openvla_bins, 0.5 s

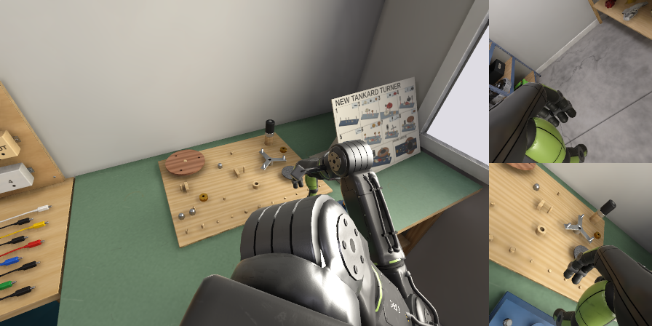R 167 79 670, 2 77 64, -30 -61 73, 44, tips 15 17 124, 24 77 126, 6 76 125, -10 40 66, -22 39 59. L -374 570 -195, -1 77 64, 91 -27 33, 41, tips 15 -19 124, 21 -75 125, 4 -75 125, -13 -75 121, -28 -76 109. Base. Head -70 40. Camera 595, 0 -77 -64

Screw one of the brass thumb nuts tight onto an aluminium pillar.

30 127 150 128 121 123 117 128 128 128 128 128 128 128 128 128 128 128 128 128 128 128 128 128 128 128 128 128 107 128 128 128 128 128 128 128 128 128 128 128 128 128 128 128 128 128 128 128 128
